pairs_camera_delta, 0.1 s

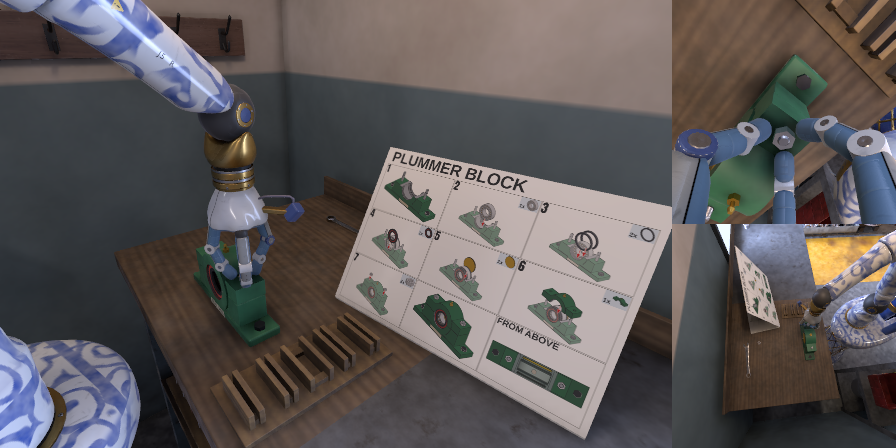R -149 78 615, -1 90 43, -66 31 -68, 25, tips 0 -21 147, 18 10 146, -18 11 147. Base. Camera 1292, 1 -90 -43

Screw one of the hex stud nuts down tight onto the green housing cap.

position x=+1 y=+0 z=-1 rotation rx=+0.5 ry=-5.5 rz=-2.5 grip=+1 thumb thumb_x=+0 thumb_y=-1 thumb_z=+0 index index_x=+1 index_y=+0 index_z=+0 middle middle_x=-1 middle_y=+0 middle_z=+0
